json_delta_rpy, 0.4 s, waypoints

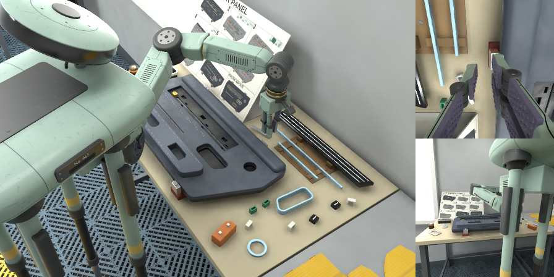R 646 -253 933, -1 0 -100, -94 33 1, 18. Base. Camera -319 -746 1903, 57 45 -69, 62 -78 0

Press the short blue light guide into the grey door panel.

{"arm": {"position": {"x": 15.7, "y": -91.0, "z": -25.4}, "rotation": {"roll": -0.4, "pitch": -0.5, "yaw": 0.0}}, "base": {"forward": 0.0, "left": 0.1, "turn_left": 0.0}}
